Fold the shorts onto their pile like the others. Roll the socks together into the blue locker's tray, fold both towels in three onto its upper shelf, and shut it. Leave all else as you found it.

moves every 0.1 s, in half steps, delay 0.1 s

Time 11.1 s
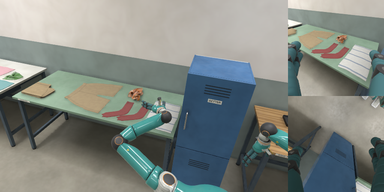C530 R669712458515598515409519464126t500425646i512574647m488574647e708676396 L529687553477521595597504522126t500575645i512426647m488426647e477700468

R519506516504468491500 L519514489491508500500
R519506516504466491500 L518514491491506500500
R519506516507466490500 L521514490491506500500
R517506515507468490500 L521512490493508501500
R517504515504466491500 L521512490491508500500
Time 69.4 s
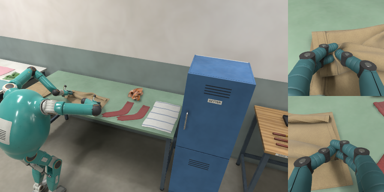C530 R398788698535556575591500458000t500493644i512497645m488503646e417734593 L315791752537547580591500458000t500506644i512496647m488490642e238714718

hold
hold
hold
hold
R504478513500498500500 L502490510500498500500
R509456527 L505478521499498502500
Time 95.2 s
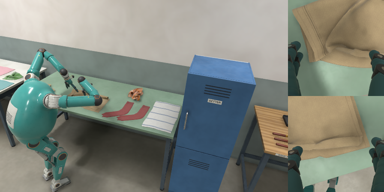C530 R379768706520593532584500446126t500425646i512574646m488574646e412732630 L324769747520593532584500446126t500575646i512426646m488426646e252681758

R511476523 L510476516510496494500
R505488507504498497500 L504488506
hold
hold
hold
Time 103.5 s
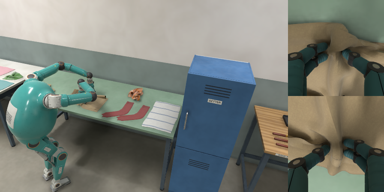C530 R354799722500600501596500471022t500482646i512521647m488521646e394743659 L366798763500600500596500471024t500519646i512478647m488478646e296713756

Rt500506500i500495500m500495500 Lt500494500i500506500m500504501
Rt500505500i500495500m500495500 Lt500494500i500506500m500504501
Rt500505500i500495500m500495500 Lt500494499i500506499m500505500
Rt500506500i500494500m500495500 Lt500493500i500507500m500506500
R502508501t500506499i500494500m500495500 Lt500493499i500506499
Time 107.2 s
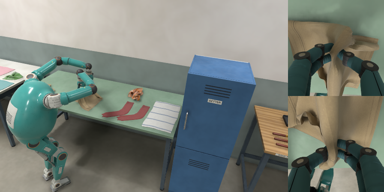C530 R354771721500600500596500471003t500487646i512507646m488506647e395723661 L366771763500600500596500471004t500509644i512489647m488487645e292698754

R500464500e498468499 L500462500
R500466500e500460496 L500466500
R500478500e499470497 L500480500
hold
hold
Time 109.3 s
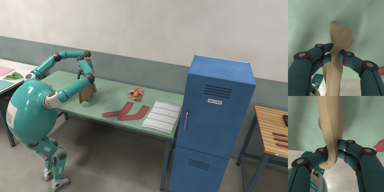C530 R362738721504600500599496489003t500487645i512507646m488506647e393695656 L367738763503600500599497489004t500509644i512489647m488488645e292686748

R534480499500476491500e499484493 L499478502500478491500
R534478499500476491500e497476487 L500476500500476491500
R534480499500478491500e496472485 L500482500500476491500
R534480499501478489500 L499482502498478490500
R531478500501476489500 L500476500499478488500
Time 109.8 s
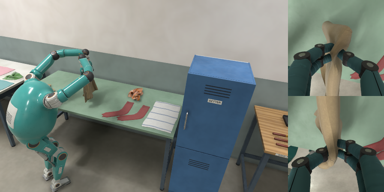C530 R371733721511599502599489508003t500487645i512507646m488506647e392689652 L367733763511599501599488508003t500509644i512490647m488488645e287682749

R533488501500478491500 L501488498502476492500
R534492504502478492500 L502494496503476495500
R534496504504478493500 L502496496501478494500
R532498503503476495500 L500496496502478492500
R534498504501476494500 L500498496502476492500
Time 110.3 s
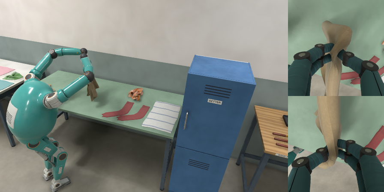C530 R381731722518598506593481531002t500487645i512507646m488506647e394690650 L368730762518598507593480531003t500509644i512490647m488488645e283679749

R533496505502478492500 L501496494503476495500
R533496505504478493500 L503496495503478495500
R534496504504476493500 L501498494503478495500
R535498506504474493500 L502498492503474495500
R534500508503474495500 L504498488504474493500
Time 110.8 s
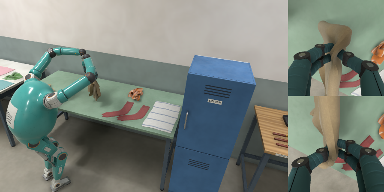C530 R389731724522597513584475549002t500487645i512507646m488506647e397691647 L368730761521597513584475549003t500509644i512490647m488487645e281676748

R536500509503474495500 L504500487504474493500
R536498509504474496500 L502500487503472495500e502480483
R536498509504474496500 L504498487504472496500
R534500508504474496500 L504498487504476497500
R521500506503484495500 L501500494501484498500
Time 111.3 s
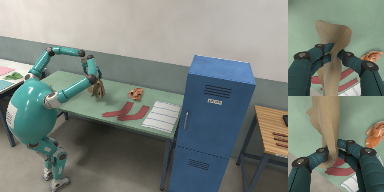C530 R400731727521595522567470568002t500488645i512507646m488506647e400693644 L370730757521595522567470567003t500509644i512490647m488487645e282671743

L498500499501494498500
R500498500
hold
L500498500
hold
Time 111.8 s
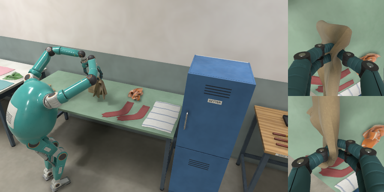C530 R400731727522595522566469568002t500488645i512507646m488506647e400694643 L370730757522595522566469568003t500509644i512490647m488487646e282671743

hold
hold
hold
hold
hold
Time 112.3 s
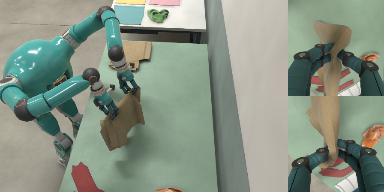C549 R452753436526595483580469449002t500488645i512507646m488506647e370716418 L475752472526595483580469449003t500509644i512490647m488487646e443693555

hold
hold
hold
hold
hold
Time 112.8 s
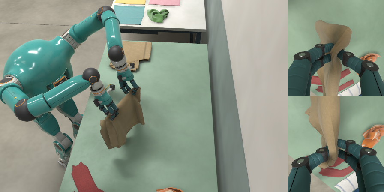C549 R452753436526595483580469449002t500488645i512507646m488506647e370716418 L475752472526595483580469449003t500509644i512490647m488487646e443693555

hold
hold
hold
hold
hold
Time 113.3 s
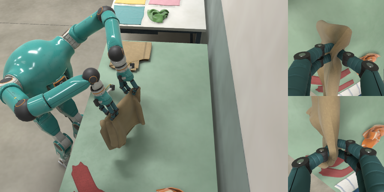C549 R452753436526595483580469449002t500488645i512507646m488506647e370716418 L475752472526595483580469449003t500509644i512490647m488487646e443693555

hold
hold
hold
hold
hold
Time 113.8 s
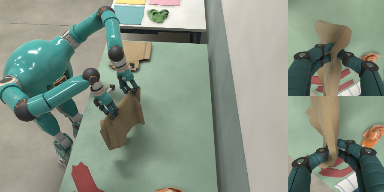C549 R452753436526595483580469449002t500488645i512507646m488506647e370716418 L475752472526595483580469449003t500509644i512490647m488487646e443693555

hold
hold
hold
hold
hold
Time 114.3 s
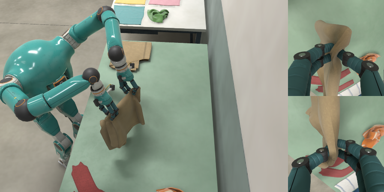C549 R452753436526595483580469449002t500488645i512507646m488506647e370716418 L475752472526595483580469449003t500509644i512490647m488487646e443693555

hold
hold
hold
hold
hold
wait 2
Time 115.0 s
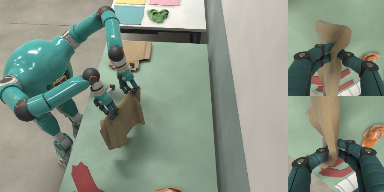C549 R452753436526595483580469449002t500488645i512507646m488506647e370716418 L475752472526595483580469449003t500509644i512490647m488487646e443693555

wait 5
R483502517 L485502519
R467506535 L468506536
R459506542 L461506543e505490548
R459508542 L461508543e512502546
R462508538 L463508540e515508545
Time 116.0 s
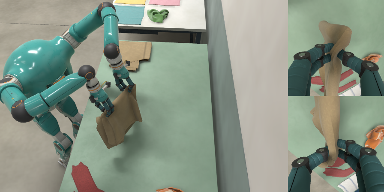C549 R444754444527595483580468449002t500488645i512507646m488506647e367715416 L467753480527595483580468449003t500509644i512490647m488487646e444691564

R462510538502500501500 L465510541e513510541
R462506538 L465506541e507504542
R460508540 L462508541e507508539
R460506540e492488501 L462506541e508510537
R460508540 L462508541e507508536
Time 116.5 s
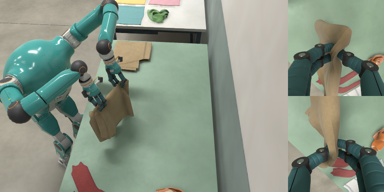C549 R433757456527595483580469449002t500488645i512507646m488506647e364714415 L456756491526595483580469449003t500509644i512490647m488487646e446694575

R462506541 L463506540e505508535
R460508540 L463508540e508514532
R460508540 L463508540e505512532
R466508537 L466508537
R481518521502500504500 L482518522503500503500
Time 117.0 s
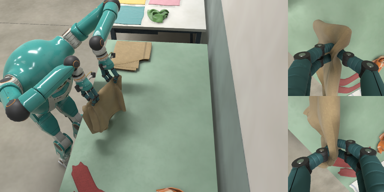C549 R424759465526595483580469449002t500488645i512507646m488506647e364711416 L447758501526595483580469449003t500509644i512490647m488487646e447696584

R500528503503500505500 L500526503503500505500
R512534492503500505500 L511532493503500505500
R512534492503500505500 L511534493503500505500
R509532495503500505500 L509532495503500505500
R511530493503498505500 L512530494503500505500t500474484
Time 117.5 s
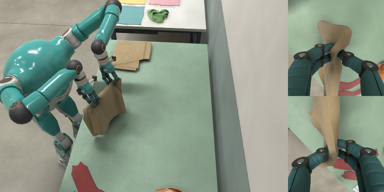C549 R426767465522597486581474448002t500488645i512507646m488506647e366716415 L448767500522597487582474448003t500509644i512490647m488487646e450699581

R517526488503498505500 L516526490502500504500
R521522483502500504500 L521522486502500504500
R524522483502500504500 L525522484502500504500
R523520485503500503500 L524520486502498504500
R524520483503500503500 L524520486502498504500e505508481
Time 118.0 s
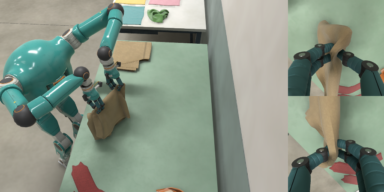C549 R431774461518598489583479448002t500488645i512507646m488506647e368721414 L454773497518598489583479448003t500509644i512490647m488487646e453703577

R524520483502500504500 L524520486502500504500e505508481
R524520483502500504500 L525520484502500504500e507510482
R525520484503500503500 L527522486
R527526483503500503500 L527526486503500503500
R527530483 L525530484503500503500
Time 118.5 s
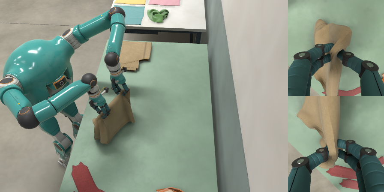C549 R439781456514599491583484447002t500488645i512507646m488506647e371726415 L461780492514599492583484447003t500509644i512490647m488487646e455706571

R525532482500498503500 L527530483500500503500
R527530483502498504500 L528532484500500503500
R528530481 L528532484
R528532481502500501500 L529532483502500501500
R525530482503500503500 L527530483503500503500
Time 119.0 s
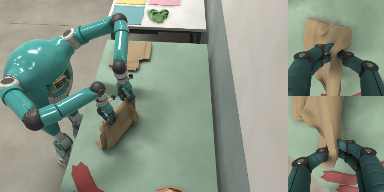C549 R446790452511599493584487447002t500488645i512507646m488506647e375731417 L469789487511599493584487447003t500508644i512489647m488487646e457712565

R525530482 L528530484502500504500
R527532483500500503500 L528530484
R528532481500500503500 L528532484500498503500
R529530480502500501500 L529532483
R529530480502500501500 L529530483502500501500
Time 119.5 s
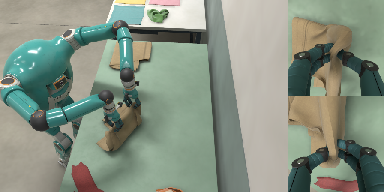C549 R453797447509599494584490447002t500488645i512507646m488506647e380737420 L475797483509599494584490447003t500508644i512489647m488487646e459719558

R529530480 L529530483
R529530480 L529530483502500501500
R528530481502500501500 L529532483
R528532481 L531532481
R529530480 L531530481500500500500
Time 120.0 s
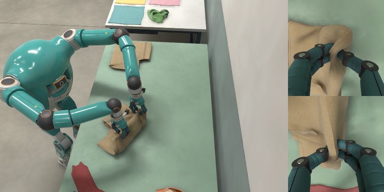C549 R461806442507600496584492446002t500488645i512507646m488506647e385743425 L483805478507600496584491446003t500508644i512489647m488487646e459727551

R529530480500500500500 L529530483
R528530481 L531530484500498500500
R529532480500500500500 L532532482
R530530478500500500500 L531530481502500501500m500521490
R528528481502500501500 L528528484
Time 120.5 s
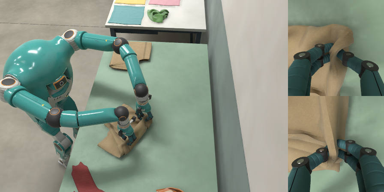C549 R469814437506600496584493446002t500488645i512507646m488506647e391749434 L491814473506600496584493447003t500508644i512489647m488487646e458737541

R517518488 L518518491
hold
hold
hold
Rt500528483m500476486 L503502500m500520490
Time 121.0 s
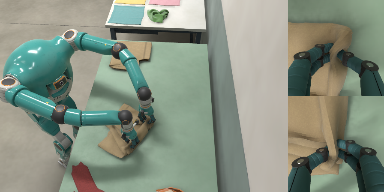C549 R471817436506600497584493446002t500488645i512507646m488506647e393750438 L493816472506600497584493446003t500508644i512489647m488487646e457740539

Rt500519489i500489493m500486491 Lt500484491i500514493m500512494
Rt500500497i500507499m500506497 Lt500504499i500497498m500497499
Rt500485500i500519501m500520499 Lt500519502i500485500m500487501
Rt500482501i500521501m500522500 Lt500521502i500483500m500485501
Rt500483502i500517501m500519501 Lt500520501i500484500m500485501
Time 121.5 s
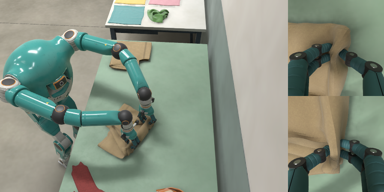C549 R471817436506600496584493446033t500474645i512524646m488524646e393750438 L494816472506600497584493447033t500526645i512476646m488475646e457740539

Rt500493501i500507501m500508501 Lt500508500i500493500m500493500
Rt500499500i500501500m500502500 Lt500501500i500498500m500499500
Rm500499500
Rt500505499i500496499m500496499 Li500501500
Rt500510497i500492498m500492498 Lt500499500
Rt500500501i500500501m500500501
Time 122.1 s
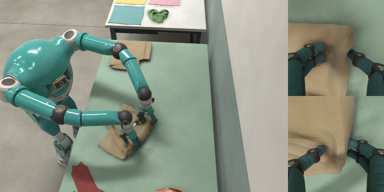C549 R471817436506600497584493446031t500476644i512524645m488524645e393750438 L494816472506600497584493447040t500529645i512472646m488472646e457740539

Rt500497501i500503501m500502501 L500500500
Ri500504501
hold
hold
R497482500t500496500i500504500m500504500 L499482502t500505500i500495500m500495500
R496464502t500490500i500510500m500510500 L497464503t500510500i500490500m500490500
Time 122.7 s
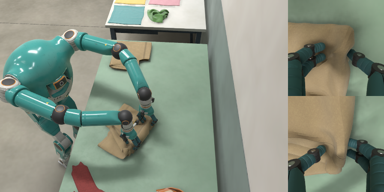C549 R471816436506600497584493446039t500472645i512528647m488527647e393750437 L494816472506600497584493447040t500529645i512472646m488472646e457739539

R496454502t500490500m500510500 L496454502t500509500
R496456502 L496458502
R497458503 L497458500
R495460506 L493458505
R478464518 L478464518500500503500
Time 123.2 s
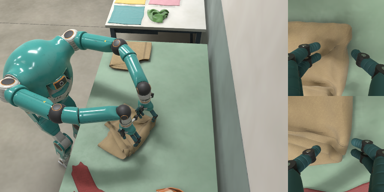C549 R470804437506600496584493446059t500461645i512537647m488537647e391743435 L492803473506600497584493447059t500539645i512462646m488463646e457732542

R459470532500500503500 L462470531e509458546
R453472536502500504500 L453472539500500503500e509454553
R453472539 L452472541502500504500e506460551
R455474541503500503500 L453474539e504464547
R453474539502500504500e479476478 L454474538503500503500
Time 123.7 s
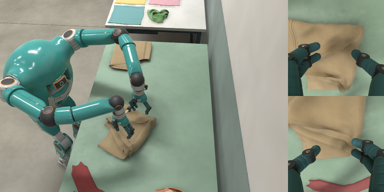C549 R458796447505600497584495446059t500461645i512537647m488538647e384737425 L480795482504600497584495447059t500539645i512462646m488463646e459721555

R453476539502500504500e481476482 L453476539
R453472539502500504500 L453472539502500504500
R453474539503500505500 L453472539
R453476539 L454474538503500505500
R454474538503500503500 L454472538
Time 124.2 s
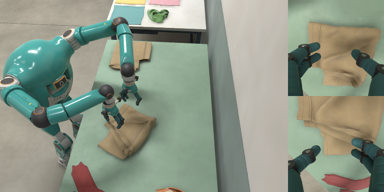C549 R444789457501600499584498446059t500461645i512537647m488538647e379732420 L467788493502600499585498447059t500539645i512462646m488463646e458713567

R458474536 L457476535
R474484523500498503500 L474484523502500501500
hold
L500500500
hold
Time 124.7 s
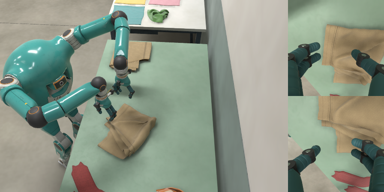C549 R439785462500600499585499447059t500461645i512537647m488538647e377730419 L462784498501600500585499447059t500539645i512462646m488463646e457711572

hold
hold
R501514511500502500500t500508500i500492500m500492500 L499516502499502502500t500492500i500508500m500508500
R504530524500504500500t500512500i500488500m500488500 L499530504500504500500t500488500i500512500m500512500
R506536528500504500500t500512500i500488500m500488500 L501536508502504501500t500488500i500512500m500512500
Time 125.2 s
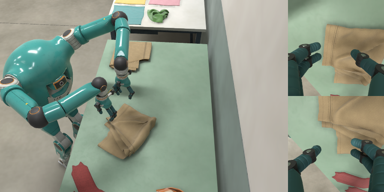C549 R439789466500600500584500445043t500469645i512530647m488530647e379731420 L461788499500600500584500445043t500530645i512470646m488470646e458712572

R506534525500504500500t500504499i500497499m500497499 L501536508500504500500t500497500i500502500m500502500
R504534527500504500500t500513496i500489497m500490497 L499536507500504500500t500487496i500510498m500510498
R504534527500506500500t500504499i500496499m500497499 L498534509500504500500t500496499i500502500m500502500
R504534527t500514497i500489498m500489498 L499534507500504500500t500486496i500511498m500511498
R506534525500504500500t500499501i500500501m500500501 L499536507500504500500t500504502i500499501m500499501
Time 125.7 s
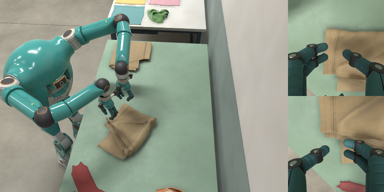C549 R440798473500600500581500442020t500482643i512519645m488520645e383736424 L461798501500600500581500442021t500518643i512479645m488480645e459716573

R504532527500504500500t500495502i500503501m500502501 L499536507500504500500
R504534527500504500500m500505502 L499534507500504500500e503508500
R504534527501504498500i500504501 L499534507500504500500
R504532524500504500500i500502501 L499532507500504500500
R503518515500502500500e508502512 L499520504
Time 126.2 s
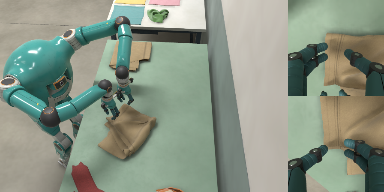C549 R441807480500600500579500439031t500475645i512524647m488524647e387741428 L461807503500600500579500439031t500525645i512476646m488477646e461720572

hold
hold
hold
R501510498 L501510498
R501522498 L501520498
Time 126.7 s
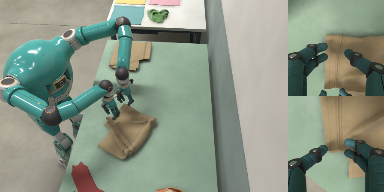C549 R441808480500600500579500439032t500475645i512524647m488524647e387741429 L461808503500600500579500439031t500525645i512476646m488477646e461721572

R501526498 L500524497
R500526497 L500524497
R500526497 L501524498
R500526497 L501524498
R501524498 L500524497
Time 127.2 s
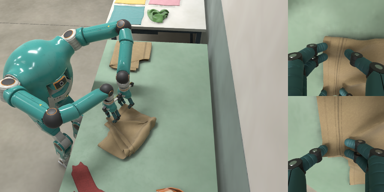C549 R441816479500600500579500439032t500475645i512524647m488524647e387745429 L461815502500600500579500439031t500525645i512476646m488477646e462724570

R501524498 L500522497
R500518497 L501516498
R500512497 L501512498
R500510500 L500510500
R500510500 L500508500
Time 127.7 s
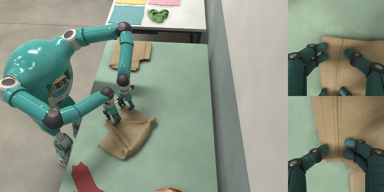C549 R441820479500600500579500439032t500475645i512524647m488524647e387748429 L461819502500600500579500439031t500525645i512476646m488477646e462726569

R500508500 L500508500
R500508500 L500510500
R500510500 L500510500
R500510500 L500510500
R500510500
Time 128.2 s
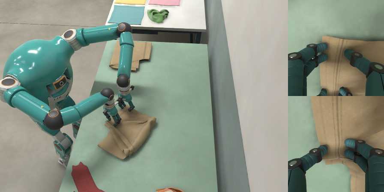C549 R442821479500600500579500439031t500475645i512524647m488523646e387748429 L461820502500600500579500439031t500524645i512476646m488477646e463727568

L499510502
Lm500499501
hold
Rt500503500i500496500m500497500 Lt500497501i500503501m500503501
Rt500504500m500496500 Lt500496500i500504500m500504500
Rt500504500i500495500 Lt500496500i500505500m500504500
Rt500504500i500496500m500496500 Lt500495500i500505500m500505500
Rt500504500i500496500 Li500505500
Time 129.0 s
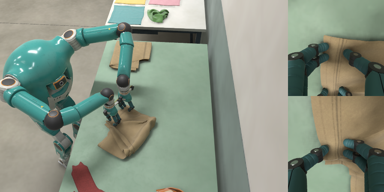C549 R442821479501600500579499439024t500479645i512520646m488520646e387749429 L461820502500600500579500439024t500522645i512480647m488480646e463727568

Rt500504500i500496500m500496500 Lt500498500i500505500m500504500
Rt500505500i500496500 Lt500501500i500505500m500505500
Rt500505500i500496500m500496500 Li500506500
Rt500505500i500496501 Li500506500m500505500
Rt500506499i500496500m500496500 Lt500499500i500506500m500505500
Rt500504499i500495500m500495500 Lt500499500i500507499m500505500
R500508500t500501499i500494499 Li500507499m500505500
Ri500494500m500495500 Li500507499m500506500
